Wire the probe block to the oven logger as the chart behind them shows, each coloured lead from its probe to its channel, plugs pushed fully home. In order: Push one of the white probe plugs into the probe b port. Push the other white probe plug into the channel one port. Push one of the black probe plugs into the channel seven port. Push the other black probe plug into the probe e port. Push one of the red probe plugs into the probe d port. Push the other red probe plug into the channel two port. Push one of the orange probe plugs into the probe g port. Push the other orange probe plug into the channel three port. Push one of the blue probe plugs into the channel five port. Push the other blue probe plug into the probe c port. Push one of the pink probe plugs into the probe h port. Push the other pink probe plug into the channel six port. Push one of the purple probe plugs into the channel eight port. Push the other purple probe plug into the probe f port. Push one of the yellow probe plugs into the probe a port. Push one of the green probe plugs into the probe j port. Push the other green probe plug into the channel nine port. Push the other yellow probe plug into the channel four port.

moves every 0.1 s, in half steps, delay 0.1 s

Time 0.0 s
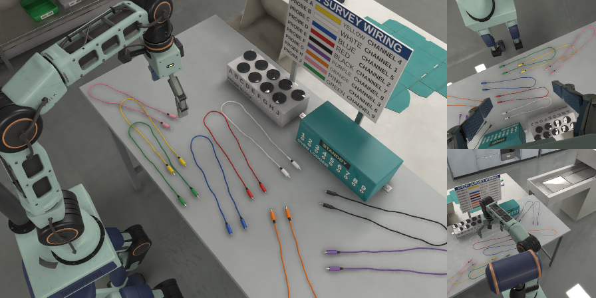C556 R461696421500600500448500585138e403636356

hold
B505499503
B516495510
B531490519
B544487526
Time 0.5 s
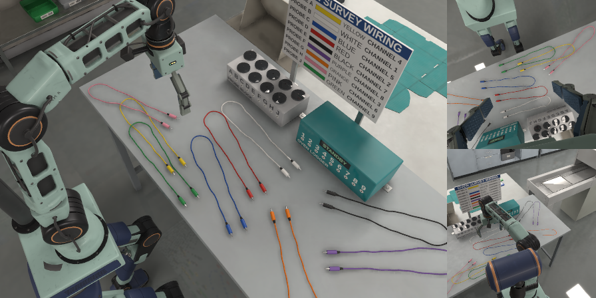C556 R465696425500600500445500584138e409636359

B550485530
B550485530
B543487526
B531491519
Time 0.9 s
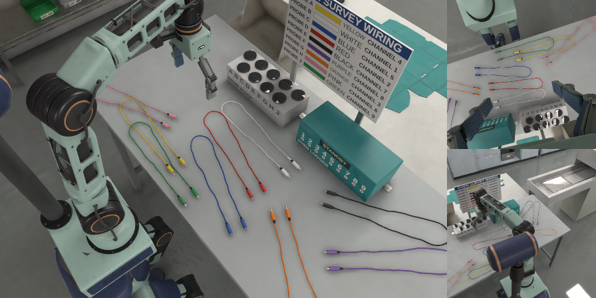C556 R480697438500600500438500578138e429636367

B516496511
hold
hold
hold
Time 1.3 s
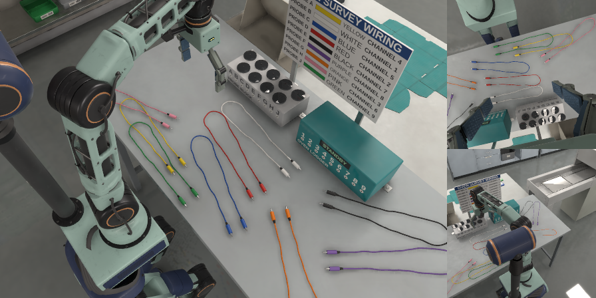C556 R481696441500600500436500577138e433636369

hold
hold
R504502499500502500493
R518514491500514500500
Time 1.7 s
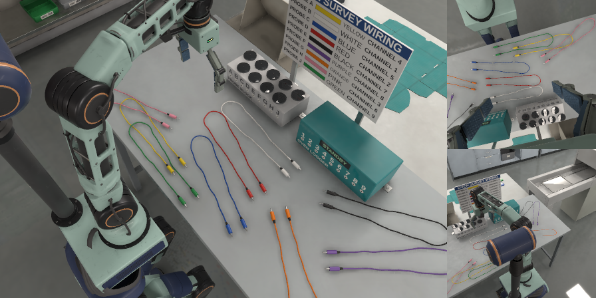C556 R481697441500600500437500578137e433636369

R539530482500528500480
R561546473500542500500
R576560467500554500479
R580562466502558500500
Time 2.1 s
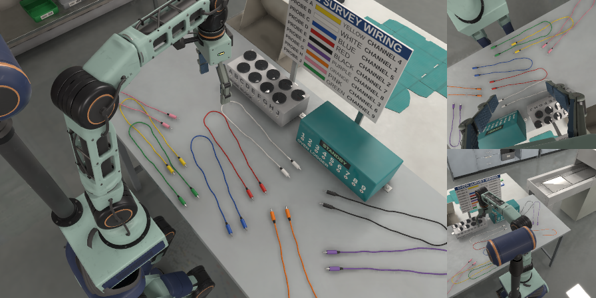C556 R494706436499600500463500593112e437637369

R582562463501558498479
R580562464500558498500
R580562464500558500479
R580562466500558498500
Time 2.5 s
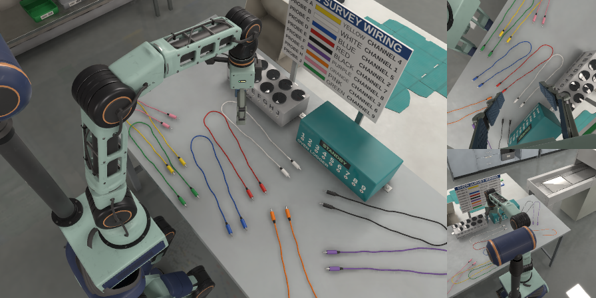C556 R512720428499600500508500600085e446639372

R582562463500558498480
R582562463500558498500
R580562466501556498481
R576566467501554498500
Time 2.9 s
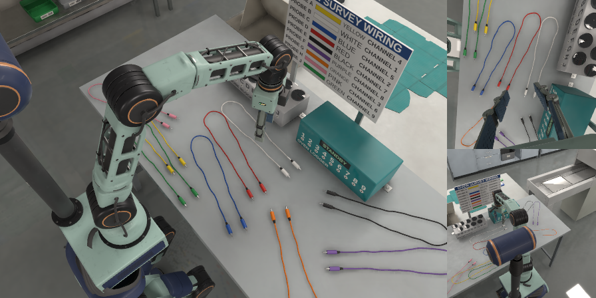C556 R530734420499600500550500586059e458643375

R569566471500548498488
R556568476500540498500
R541570482500530498497
R528570487500522498500
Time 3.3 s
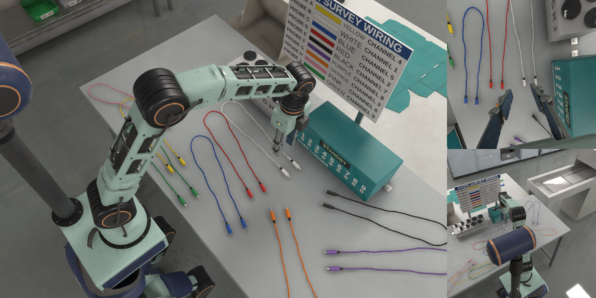C556 R543750415499600500575501566045e469649378

R519566493501514498500
R510558498501506498500
R503546497500502498500
R500526500
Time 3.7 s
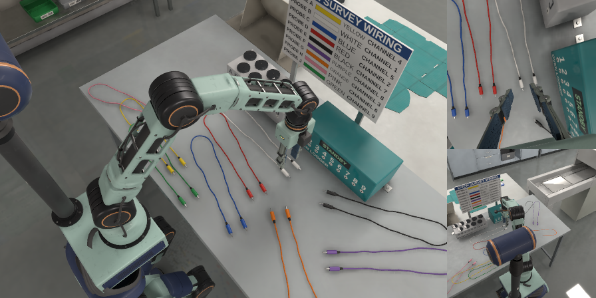C556 R545763414500600500579500561045e474653381

hold
hold
R500500500
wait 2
R498528500500502502483
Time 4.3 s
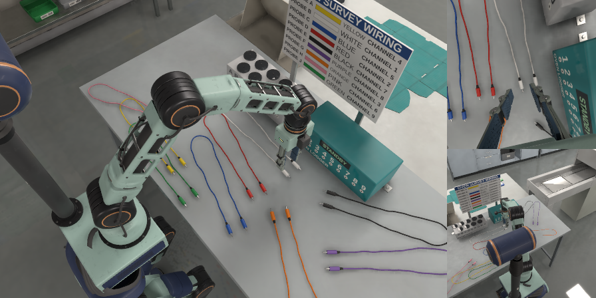C556 R545764414500600500579500561045e474653381

R496554501500502502477
R498562500e523518503
R499550502
R498534500
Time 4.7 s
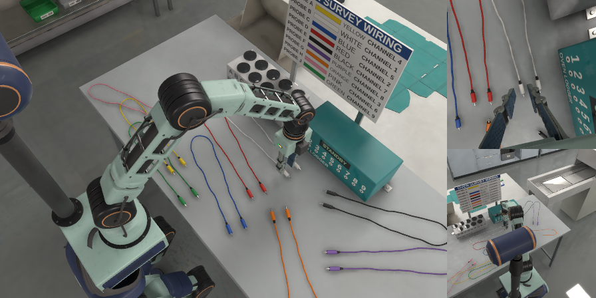C556 R545774414499600500580501560022e479657382

R500520500
R500512500
R500510500
R500506500
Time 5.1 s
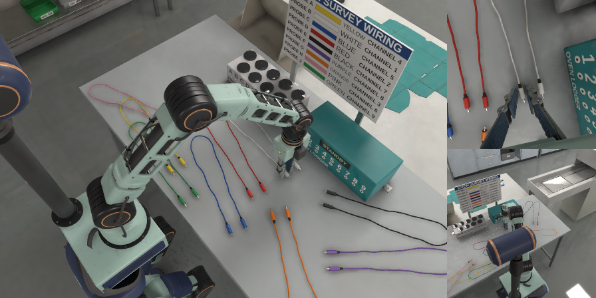C556 R545779414499600500580501560022e481658383

hold
R500502500500500500490
R500502500500500500490
R500502500500500500490
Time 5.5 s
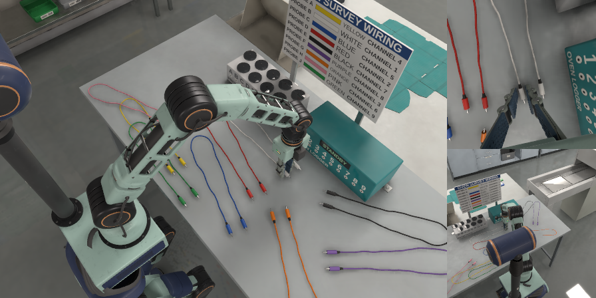C556 R545779414500600500580500560015e481658383

R500500500500500500485
R500500500
hold
hold
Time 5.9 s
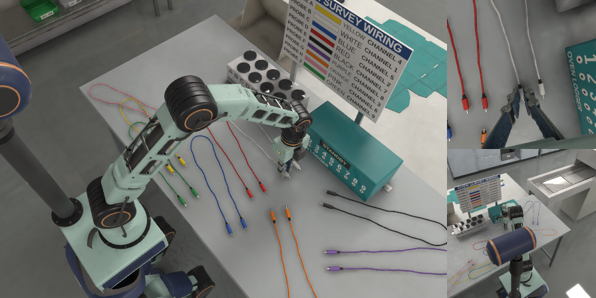C556 R545779414500600500580500560010e481658383

hold
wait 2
R500474500
R497446505500498498500
R482434527500486498500
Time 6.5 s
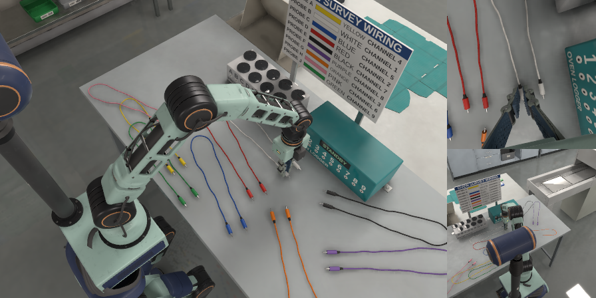C556 R545775414500600500580500561010e478656382

R466444554500472500500
R453468575499458502500
R443490588499450502500
R438500593500448500500
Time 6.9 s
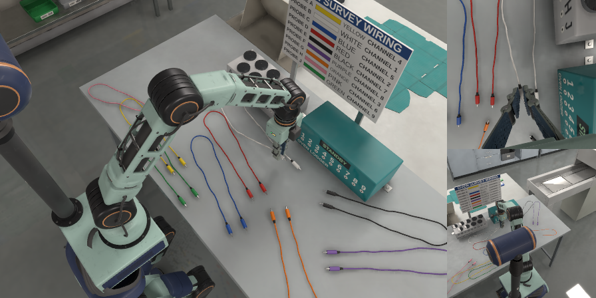C556 R536765427500600500562500578010e472653385

R437500594500448500500
R438498593502450501500
R440500593500450502500e498510527
R439500595500448500500e499514531
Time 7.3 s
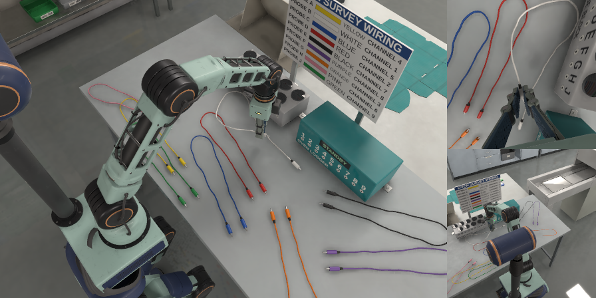C556 R522765447500600500527500596010e470654392

R439500595502448500500
R438500593502448501500
R438500593500448500500
R438500593500448500500
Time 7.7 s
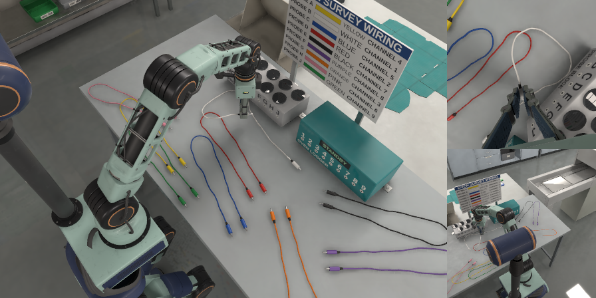C556 R509765468500600500487500599010e469659401

R437498596502448500500
R440498593502450500500
R446504590502452500500
R468518578500462500500
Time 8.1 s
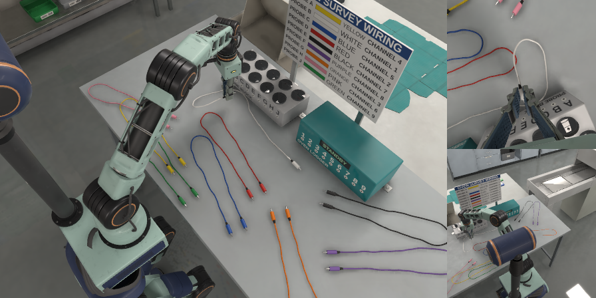C556 R495765489500600500449500586010e468666412

R496530559500478500500
R516526539502490501500
R523512525
R517502512
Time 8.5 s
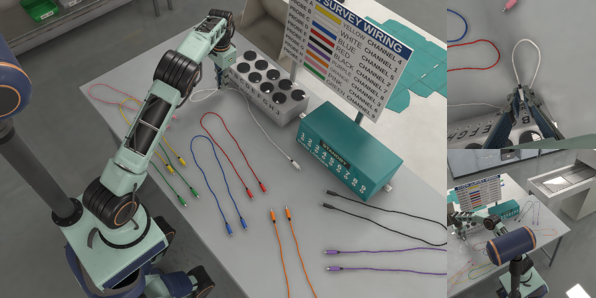C556 R494770501499600500437500577010e470676421

hold
hold
R500500500500500498500
R500500500
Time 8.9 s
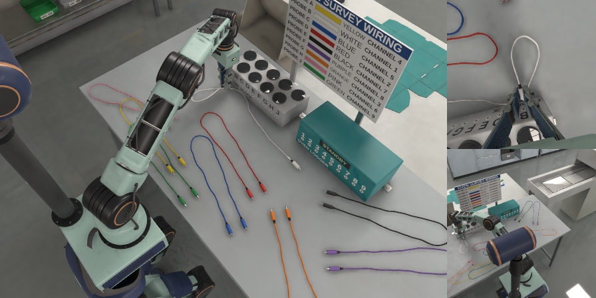C556 R496770502500600500437500577010e470677421

R500500500
R506500499
R512500499
R513502501
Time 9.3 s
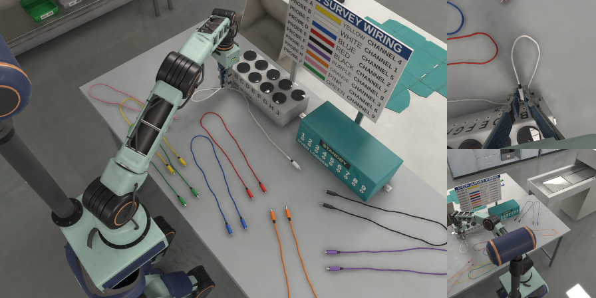C556 R497770502500600500437500577010e470677421

R513502501
R511502501
R509500504
R508500506
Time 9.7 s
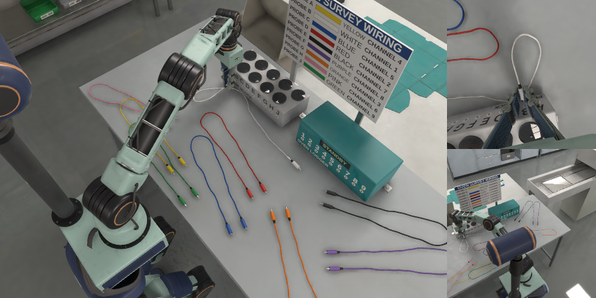C556 R499770502500600500437500577010e471679422

R508500506
R511500510
R513500509
R512498507
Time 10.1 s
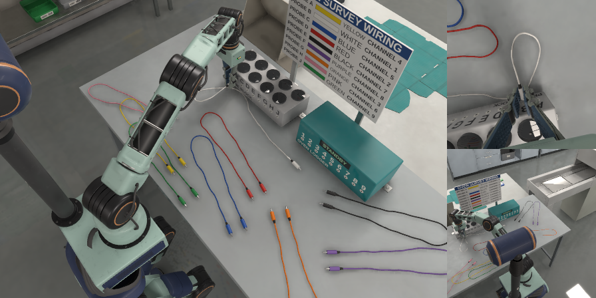C556 R501771503500600499437500577010e472682424

hold
hold
R510498508
R517498512
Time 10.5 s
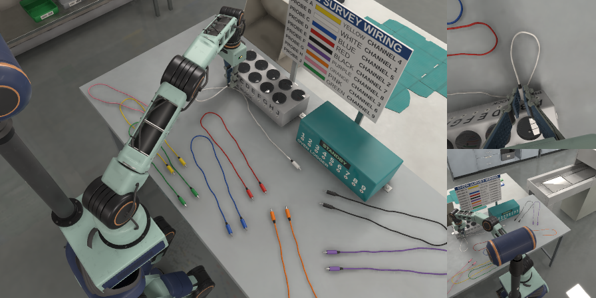C556 R501771504500600499437500577010e472683424

R523498517
R523500517
R510500508
R502500501
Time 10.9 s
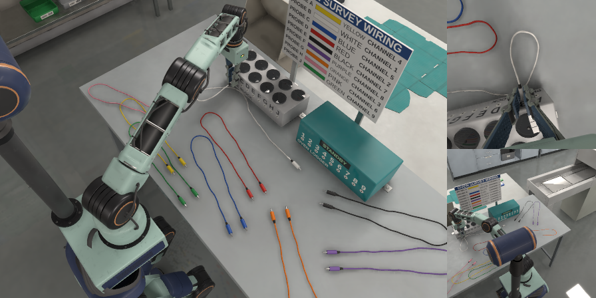C556 R503771505499600498437501577010e472686426

R500498500
R502498500
hold
hold
R502498500500500500510
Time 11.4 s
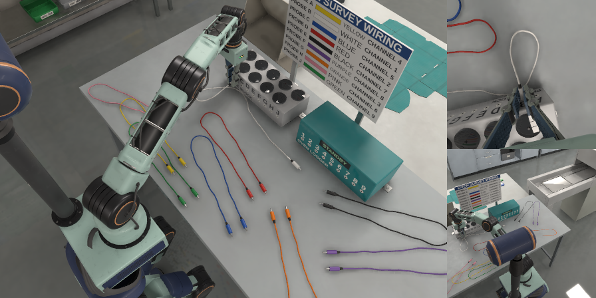C556 R503771505500600500437500577010e472684425

R502498500500500500509
R500500500
hold
R493490498
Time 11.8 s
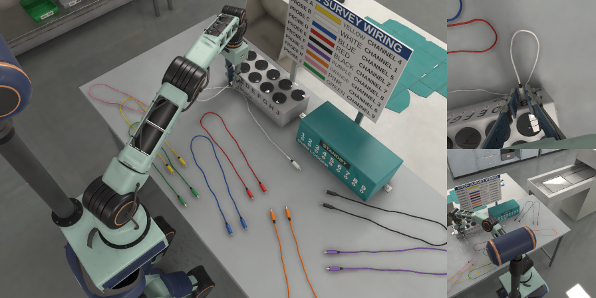C556 R503770505500600500437500577019e472684425

R487468491
R477454473502504500500e494446467
R468456446502510500503e491422445
R486470427500522500505e491426438
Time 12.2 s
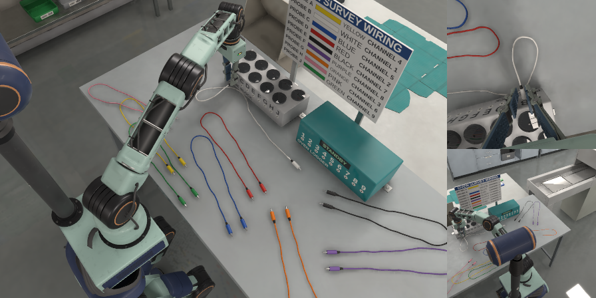C556 R499764501500600501438500579019e470673417

R525486418498536500500e500446442
R558498416499546502503e510466450
R566502418499548502500e513476453
R564500418500548500500
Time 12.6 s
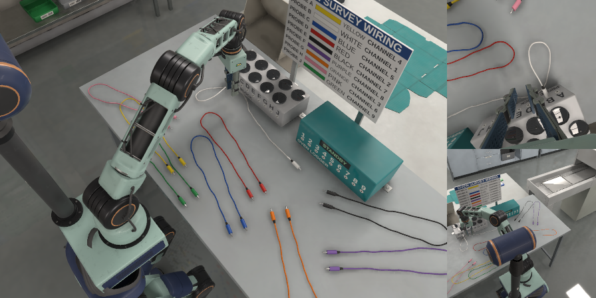C556 R506761483500600501463500593027e471663405

R564500418500548500500
R566500416498548500505
R566502418498548500500
R564502418500546500503
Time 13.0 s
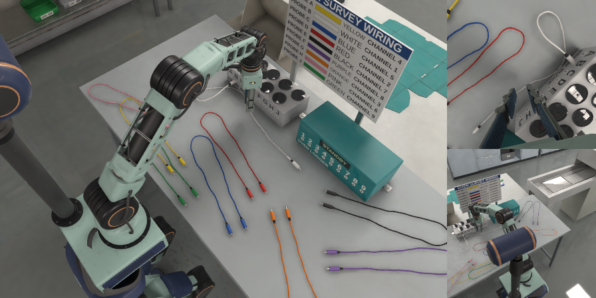C556 R520761465500600500500500600032e473659397

R564502418500546500500
R564500418500548500503
R566500418500548500500
R566500418498546500500
